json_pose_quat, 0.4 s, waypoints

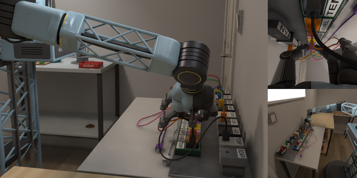R 673 -255 80, 3 72 -69, -100 4 -1, 13, tips 0 -22 176, 30 95 176, 0 15 178, -30 95 176. Base. Camera 673 -1274 394, -17 96 -22, 98 18 0
{"arm": {"position": [0.673, -0.255, 0.080], "rotation": [0.286, -0.639, 0.661, 0.270], "gripper": 0.013, "thumb": [0.000, -0.022, 0.176], "index": [0.030, 0.095, 0.176], "middle": [0.000, 0.015, 0.178], "ring": [-0.030, 0.095, 0.176]}, "base": [0.000, 0.000, 0.000]}

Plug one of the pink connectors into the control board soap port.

{"arm": {"position": [0.674, -0.256, 0.069], "rotation": [0.277, -0.633, 0.665, 0.283], "gripper": 0.000, "thumb": [0.000, -0.014, 0.174], "index": [0.030, 0.094, 0.177], "middle": [0.000, 0.004, 0.174], "ring": [-0.030, 0.095, 0.177]}}
